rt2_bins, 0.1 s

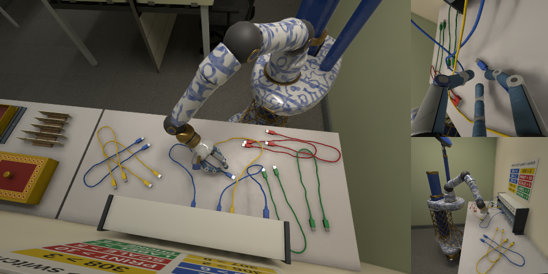R 551 -4 844, -4 76 -65, 3 -65 -76, 23, tips 0 -20 147, 17 10 146, -16 9 146. Base. Camera 742 92 1566, -32 -28 -90, -56 83 -5

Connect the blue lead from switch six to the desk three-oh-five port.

0 128 128 127 128 128 128 213 128 128 128 128 128 128 128 128 128 128 128 128
